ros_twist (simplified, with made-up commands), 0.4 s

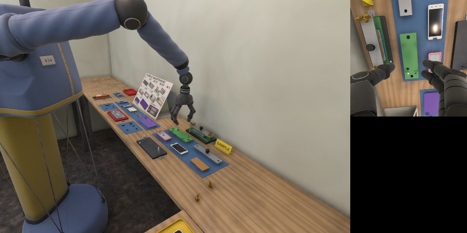R 789 205 918, -1 0 -100, -80 -59 1, 67, tips 0 -46 176, 15 44 178, -15 44 178. Base. Camera 906 -871 1422, -14 90 -41, 98 17 5

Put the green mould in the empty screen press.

twist: {linear: {x: -0.001, y: -0.001, z: -0.072}, angular: {x: 0.00, y: 0.00, z: 0.33}}
gripper: {position: 0.068}
thumb: {thumb_x: 0.000, thumb_y: 0.000, thumb_z: 0.000}
index: {index_x: 0.000, index_y: 0.000, index_z: 0.000}
middle: {middle_x: 0.000, middle_y: 0.000, middle_z: 0.000}
cmd_vel: {linear: {x: 0.000, y: 0.000}, angular: {z: 0.000}}
